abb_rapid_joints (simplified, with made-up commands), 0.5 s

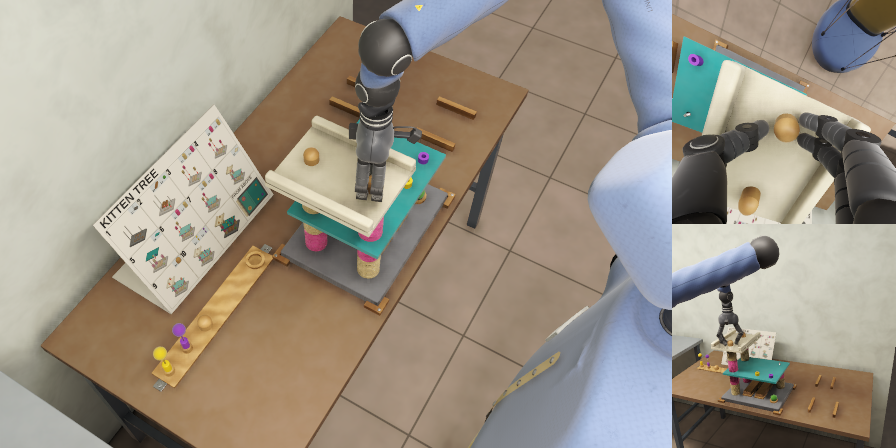R joints 117 43 -121 124 -69 10 46, 633 -229 378, -1 0 -100, -51 86 1, 38, tips 0 -31 176, 15 29 178, -15 30 178. Torso joints 793. Base. Camera 112 474 1501, 37 -42 -83, -76 -65 -1
MoveAbsJ [117.4,43.1,-121.4,123.6,-69.3,10.0,46.4], v10, fine, tool0;
g_MoveTo 37.9;
Set_thumb [0.0,-31.2,176.3];
Set_index [15.2,28.9,177.6];
Set_middle [-15.2,29.6,178.3];
Set_torso [793.5];
Set_base [0.0,0.0,0.0];

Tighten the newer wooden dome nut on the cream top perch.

MoveAbsJ [119.2,41.6,-124.0,123.7,-67.4,10.7,-7.7], v30, fine, tool0;
g_MoveTo 37.5;
Set_thumb [0.0,-30.8,177.1];
Set_index [15.2,28.3,177.6];
Set_middle [-15.2,29.5,178.3];
